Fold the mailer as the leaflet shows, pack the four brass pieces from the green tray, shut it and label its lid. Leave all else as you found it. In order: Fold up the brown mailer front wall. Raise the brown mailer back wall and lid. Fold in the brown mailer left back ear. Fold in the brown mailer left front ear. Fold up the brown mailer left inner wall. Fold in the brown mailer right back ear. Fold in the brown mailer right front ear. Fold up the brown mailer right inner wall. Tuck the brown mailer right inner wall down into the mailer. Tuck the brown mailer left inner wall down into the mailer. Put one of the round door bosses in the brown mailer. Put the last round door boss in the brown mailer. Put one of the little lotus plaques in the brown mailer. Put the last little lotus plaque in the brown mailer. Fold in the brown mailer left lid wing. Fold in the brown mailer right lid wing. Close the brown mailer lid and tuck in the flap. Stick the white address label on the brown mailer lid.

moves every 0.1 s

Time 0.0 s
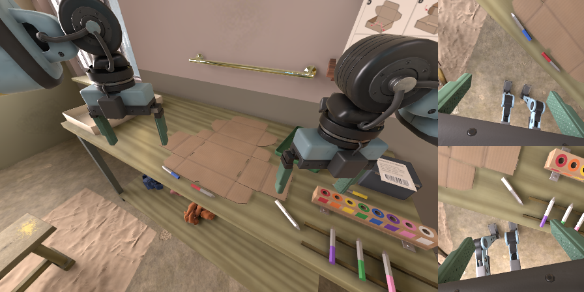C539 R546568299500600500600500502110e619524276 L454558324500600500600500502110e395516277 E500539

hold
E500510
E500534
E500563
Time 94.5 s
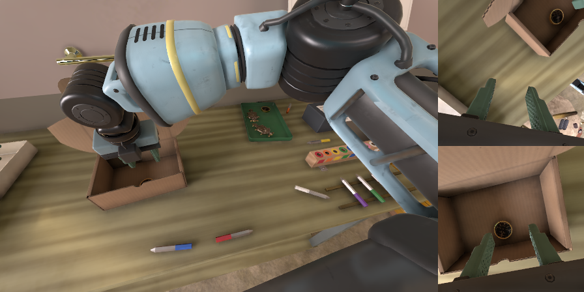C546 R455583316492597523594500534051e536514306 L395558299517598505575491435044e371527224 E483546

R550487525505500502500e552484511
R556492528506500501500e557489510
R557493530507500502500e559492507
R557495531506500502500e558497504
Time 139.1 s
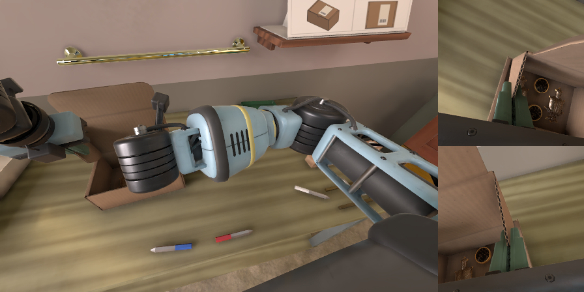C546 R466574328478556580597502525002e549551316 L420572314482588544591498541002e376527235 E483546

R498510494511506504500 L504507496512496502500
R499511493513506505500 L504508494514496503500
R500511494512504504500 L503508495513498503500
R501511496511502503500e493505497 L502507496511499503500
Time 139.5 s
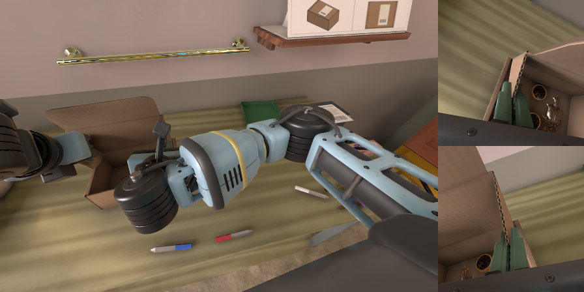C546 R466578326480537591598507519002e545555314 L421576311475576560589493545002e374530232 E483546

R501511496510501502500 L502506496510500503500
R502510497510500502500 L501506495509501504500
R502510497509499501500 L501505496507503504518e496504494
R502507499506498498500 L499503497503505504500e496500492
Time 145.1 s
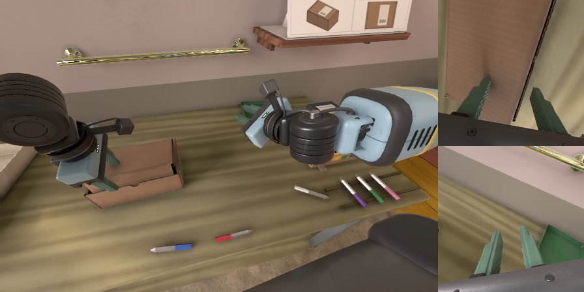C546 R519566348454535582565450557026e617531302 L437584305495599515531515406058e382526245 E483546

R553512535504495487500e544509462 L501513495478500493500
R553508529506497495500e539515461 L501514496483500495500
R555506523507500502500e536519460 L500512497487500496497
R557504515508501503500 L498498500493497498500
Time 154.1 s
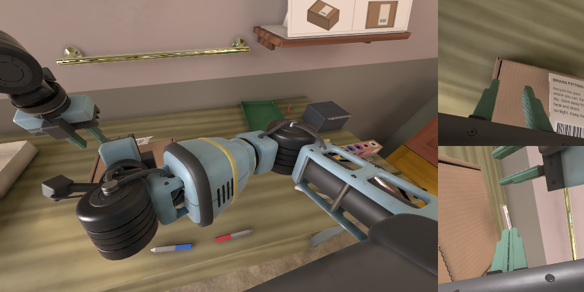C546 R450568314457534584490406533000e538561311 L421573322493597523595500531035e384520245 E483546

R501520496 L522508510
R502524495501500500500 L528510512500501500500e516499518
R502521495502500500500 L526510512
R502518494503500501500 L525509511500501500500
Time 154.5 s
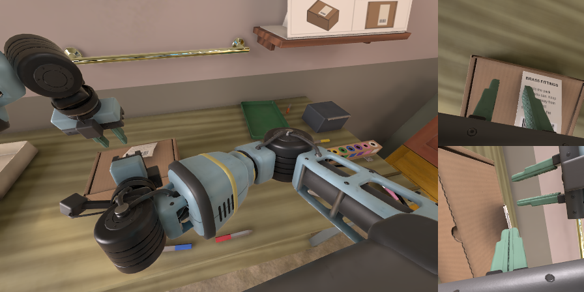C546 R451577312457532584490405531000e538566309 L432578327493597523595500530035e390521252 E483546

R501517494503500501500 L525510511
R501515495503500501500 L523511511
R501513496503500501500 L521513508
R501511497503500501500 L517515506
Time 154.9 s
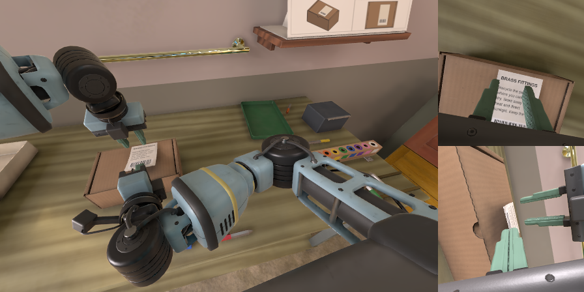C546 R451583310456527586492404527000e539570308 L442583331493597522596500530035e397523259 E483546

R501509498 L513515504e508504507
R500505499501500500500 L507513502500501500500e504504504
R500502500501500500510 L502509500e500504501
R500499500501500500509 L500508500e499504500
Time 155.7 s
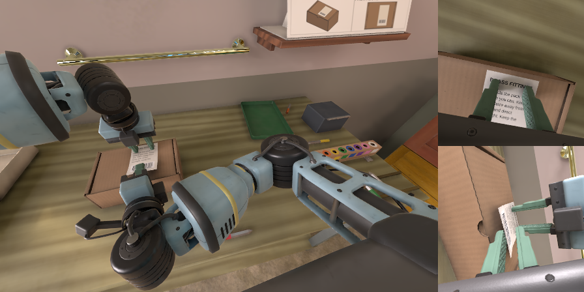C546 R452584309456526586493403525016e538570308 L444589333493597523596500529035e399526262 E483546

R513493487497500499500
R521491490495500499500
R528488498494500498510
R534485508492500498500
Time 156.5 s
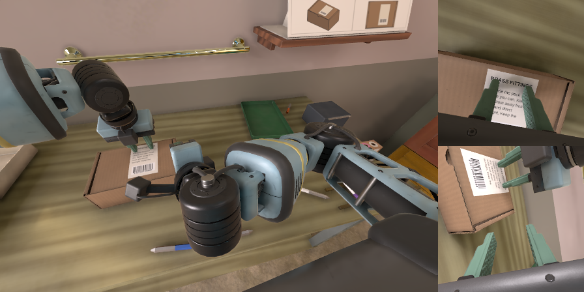C546 R480573314458547578486412546044e561566315 L444586331493597523596500529035e399525261 E483546

R540486518492501498500e545492502 L509497469
R525491511495500499500e529494500 L507506474
L503512487
L500510497
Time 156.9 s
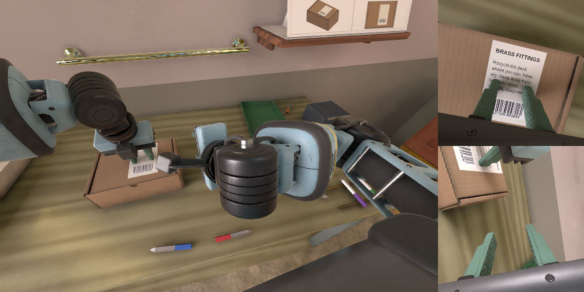C546 R488570318459552575485415551044e574564316 L447588322493597523596500529034e395524258 E483546

L500505499
hold
L500504499
L500498499
L500492497
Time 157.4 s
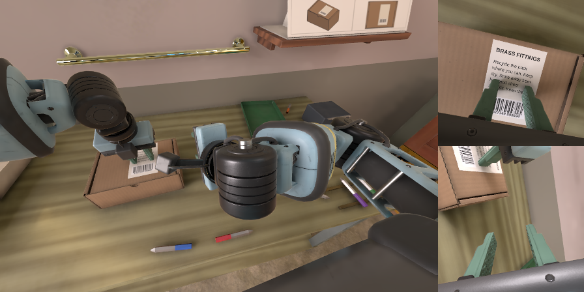C546 R488570318459552575485415551044e574564315 L447588322493597523596500529035e395524258 E483546

L504491484
L508497471e492493491
L507506475e494498494
L503512488e498503499
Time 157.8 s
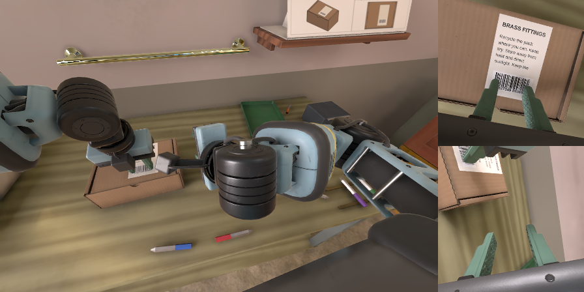C546 R488570318459552575485415551044e574563316 L450588313493597523596500529035e393522256 E483546

L501512497
L500506500
hold
L500504500
L497495499
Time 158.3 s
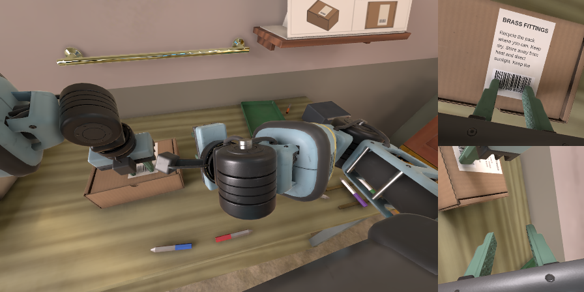C546 R488570318459552575485415551044e574564316 L450589313493597523596500529034e393523256 E483546

L493484497500500500507
L486476495
L479475492500500500508
L471477490e481490475
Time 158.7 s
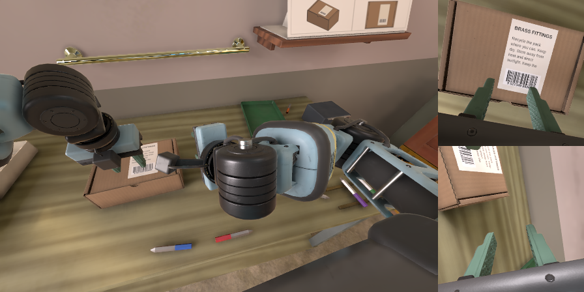C546 R488570318459552575485415551044e574564316 L444581310493597523596500529049e388520250 E483546

L466478489500500500509
L463479487
L462479486500500500508
L462478486
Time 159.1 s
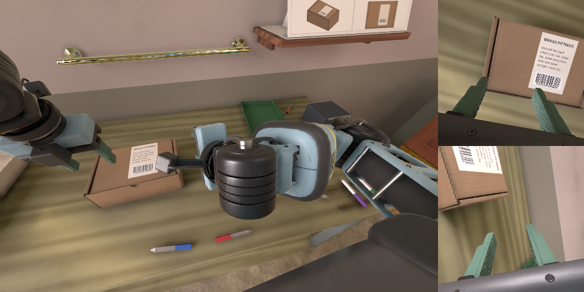C546 R488570318459552575485415551044e574564316 L429571305493597523596500529066e379518237 E483546

L465480487e486496471
L478487492e492497482
hold
hold
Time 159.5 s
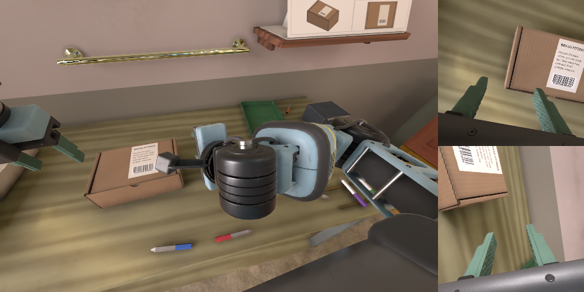C546 R488570318459552575485415551044e574564316 L420566301494597523596499529066e375518229 E483546

L500501501
hold
hold
hold
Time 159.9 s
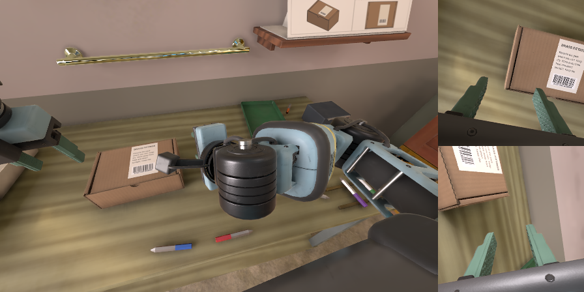C546 R488570318459552575485415551044e574564316 L420566301493597523596500529066e375518229 E483546

hold
hold
hold
hold
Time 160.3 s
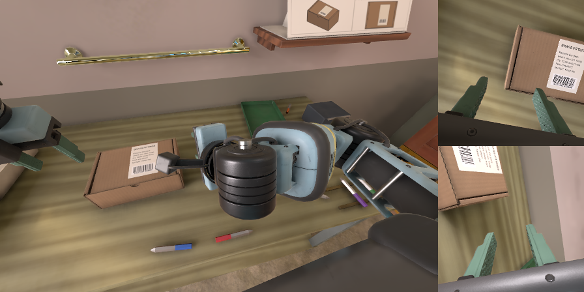C546 R488570318459552575485415551044e574564316 L420566301493597523596500529066e375518229 E483546

hold
hold
hold
hold
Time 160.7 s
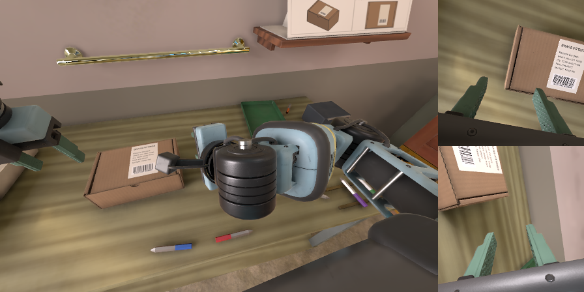C546 R488570318459552575485415551044e574564316 L420566301493597523596500529066e375518229 E483546

done
